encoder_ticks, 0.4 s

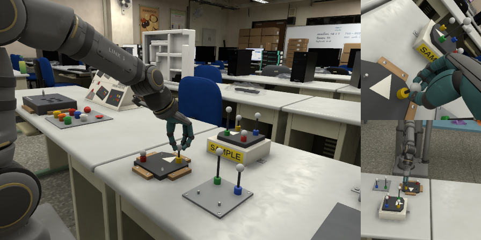R joints -10 -2 -4 120 -20 28 30, 479 31 66, -1 0 -100, 99 -17 -2, 11, tips 11 28 104, 18 53 105, 3 50 105. Torso joints 327. Base. Camera 34 -434 326, 67 69 -28, 72 -69 2
1935,2029,2006,3408,1825,2372,2392,11,11,28,104,18,53,105,3,50,105,327,0,0,2048

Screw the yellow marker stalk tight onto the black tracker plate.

1870,2157,2068,3258,1574,2739,3131,0,14,40,100,17,45,103,4,47,104,327,0,0,2048
